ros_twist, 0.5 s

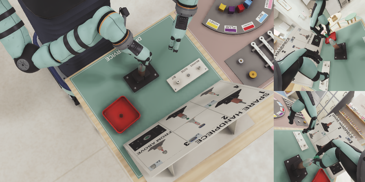R 495 42 157, 5 5 -100, 93 37 6, 1, tips 13 29 104, 14 48 105, 6 38 53. L 495 172 151, 0 -1 -100, -69 72 0, 40, tips 13 -13 104, 20 -65 105, 5 -66 105. Base. Camera 835 -232 1234, -24 18 -95, 58 82 1

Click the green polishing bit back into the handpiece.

right_twist: {linear: {x: -0.001, y: 0.000, z: -0.016}, angular: {x: 0.00, y: 0.00, z: 0.00}}
right_gripper: {position: 0.000}
right_thumb: {thumb_x: 0.000, thumb_y: 0.002, thumb_z: -0.001}
right_index: {index_x: 0.000, index_y: 0.000, index_z: 0.000}
right_middle: {middle_x: 0.000, middle_y: 0.000, middle_z: 0.000}
left_twist: {linear: {x: 0.000, y: 0.000, z: 0.000}, angular: {x: 0.00, y: 0.00, z: 0.00}}
left_gripper: {position: 0.040}
left_thumb: {thumb_x: 0.000, thumb_y: 0.000, thumb_z: 0.000}
left_index: {index_x: 0.000, index_y: 0.000, index_z: 0.000}
left_middle: {middle_x: 0.000, middle_y: 0.000, middle_z: 0.000}
cmd_vel: {linear: {x: 0.000, y: 0.000}, angular: {z: 0.000}}
